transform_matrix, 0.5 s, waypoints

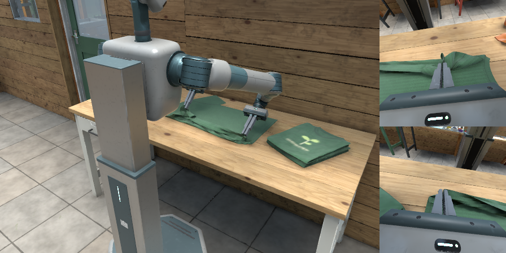R 494 -250 853, -86 -1 -51, -1 100 0, 4. L 554 191 876, -72 0 -69, -1 100 0, 5. Base. Camera -791 -862 1648, 70 54 -47, 59 -80 -3
right matrix: -0.511 -0.006 -0.859 0.494 0.001 1.000 -0.007 -0.250 0.859 -0.004 -0.511 0.853; gripper: 0.004
left matrix: -0.692 -0.006 -0.722 0.554 -0.004 1.000 -0.004 0.191 0.722 0.000 -0.692 0.876; gripper: 0.005
base: 0.000 0.000 0.000

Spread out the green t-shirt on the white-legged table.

right matrix: -0.500 -0.006 -0.866 0.505 -0.001 1.000 -0.006 -0.250 0.866 -0.003 -0.500 0.840; gripper: 0.007
left matrix: -0.680 -0.001 -0.734 0.579 -0.007 1.000 0.006 0.191 0.734 0.009 -0.680 0.843; gripper: 0.007
